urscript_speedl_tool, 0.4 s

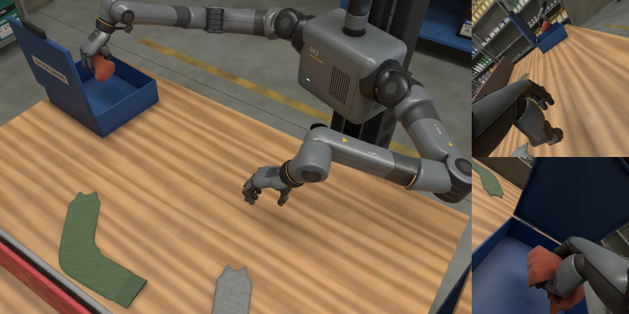R -461 914 1284, 0 100 0, -79 1 -61, 16, tips 17 28 124, 25 60 125, 6 60 124, -13 55 121. L 81 931 750, 1 100 1, 90 0 -44, 50, tips 17 -14 123, 27 -80 125, 6 -80 124, -16 -80 121. Base. Camera 1045, 0 72 69, 100 1 0

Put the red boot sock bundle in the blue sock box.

speedl(in_tool([-0.022, 0.002, 0.185, 0.00, 0.00, 0.00]), a=5) # right
rq_move(251) # right
set_thumb([0.000, 0.000, 0.000]) # right
set_index([0.000, 0.000, 0.000]) # right
set_middle([0.000, 0.000, 0.000]) # right
set_ring([0.000, 0.000, 0.000]) # right
speedl(in_tool([0.000, 0.000, 0.000, 0.00, 0.00, 0.00]), a=5) # left
rq_move(122) # left
set_thumb([0.000, 0.000, 0.000]) # left
set_index([0.000, 0.000, 0.000]) # left
set_middle([0.000, 0.000, 0.000]) # left
set_ring([0.000, 0.000, 0.000]) # left
set_base([0.000, 0.000, 0.000])
